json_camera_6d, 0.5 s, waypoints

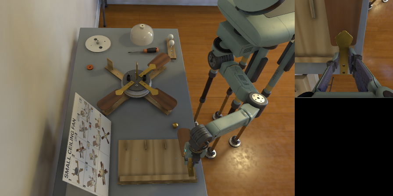R 200 299 1264, -5 61 79, 100 -1 7, 23. Base. Camera 2042, 5 -61 -79
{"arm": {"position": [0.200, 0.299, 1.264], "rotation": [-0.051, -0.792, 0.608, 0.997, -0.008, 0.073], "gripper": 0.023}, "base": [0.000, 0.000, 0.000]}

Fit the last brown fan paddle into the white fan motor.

{"arm": {"position": [0.098, 0.152, 1.275], "rotation": [-0.235, -0.779, 0.581, 0.971, -0.156, 0.183], "gripper": 0.011}, "base": [0.000, 0.000, 0.000]}
